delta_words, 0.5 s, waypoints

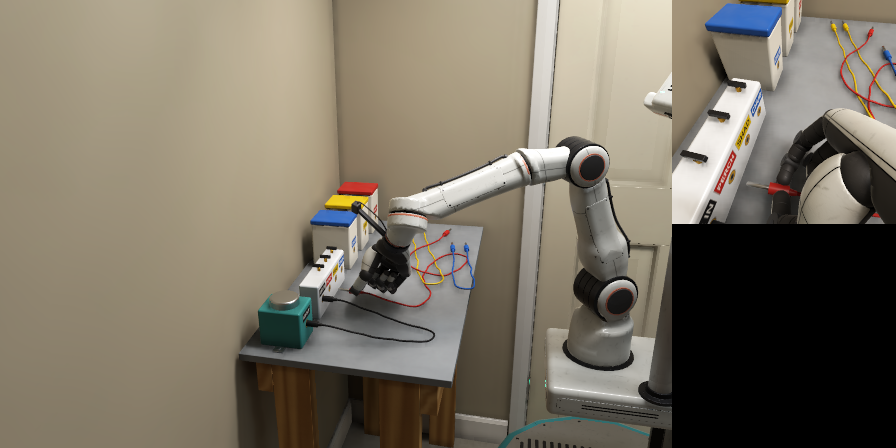R 19 741 1419, -56 82 -9, 32 31 90, 1, tips 24 47 155, 29 75 157, 9 64 89, -14 61 79, -31 60 72. Base. Camera 1624, -2 36 93, 100 4 0

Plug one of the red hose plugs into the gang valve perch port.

R left 11 up 2 away 4 tipnear 1 cw 2 tipright 3 close 1t502511495i500490494m500500500r500500500l501499500 B500500500
